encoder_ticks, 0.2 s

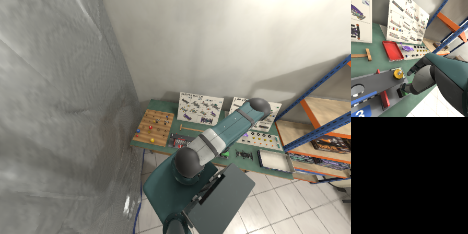R joints 97 68 123 -50 12, 28 -416 128, 12 -6 -99, -29 -96 2, 17, tips 16 24 125, 15 69 126, 7 43 70. Torso joints 910. Base. Camera -6 126 1053, 45 -38 -80, -65 -76 0
3155,2824,3453,1474,2187,17,16,24,125,15,69,126,7,43,70,910,0,0,2048

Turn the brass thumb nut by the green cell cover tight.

3130,2813,3416,1532,2128,17,16,24,125,15,69,126,7,43,72,910,0,0,2048
